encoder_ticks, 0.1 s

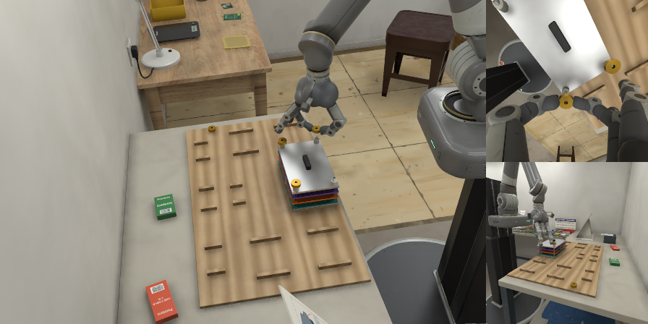R joints 2 15 -12 133 -5 38 1, 430 -84 127, 0 0 -100, 88 -47 0, 19, tips 0 -24 157, 30 101 174, 0 19 160, -30 95 176. Torso joints 813. Base. Camera 560 1025 966, 6 -76 -65, -100 -2 -7
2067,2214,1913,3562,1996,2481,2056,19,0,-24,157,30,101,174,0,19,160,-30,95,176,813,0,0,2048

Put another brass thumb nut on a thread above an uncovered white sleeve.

2073,2218,1916,3564,2007,2471,2051,4,0,-20,156,30,101,173,0,11,157,-30,95,176,813,0,0,2048
